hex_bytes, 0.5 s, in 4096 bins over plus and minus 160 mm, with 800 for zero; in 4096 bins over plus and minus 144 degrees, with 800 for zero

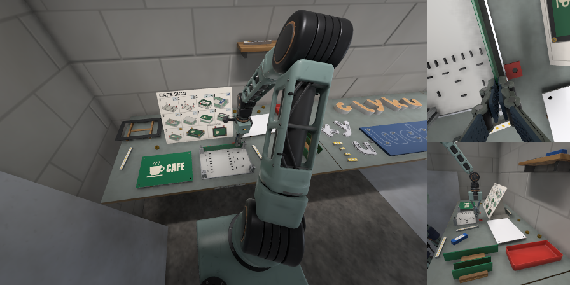R 138 631 520, 0 100 -1, -14 1 99, 3. Base. Head -8 50. Camera 690, 0 77 64, 100 0 0

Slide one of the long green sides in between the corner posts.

7FF7FF805800800800E60800800800800800
